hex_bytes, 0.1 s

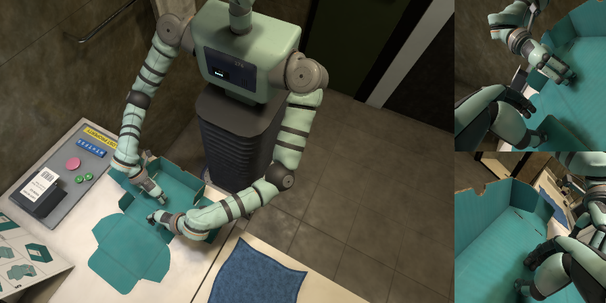R -270 923 334, 1 100 0, 71 -1 -71, 24, tips 14 21 103, 18 57 105, 3 58 105. L -243 876 219, -36 93 -10, 86 29 -42, 31, tips 13 -17 105, 17 -60 105, 3 -61 105. Base. Camera 1757, -2 87 49, 100 2 0

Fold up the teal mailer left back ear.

800800800800800800A7A8008008008008008008008008008227BE86C800800800A22800800800800800800800800800800800800
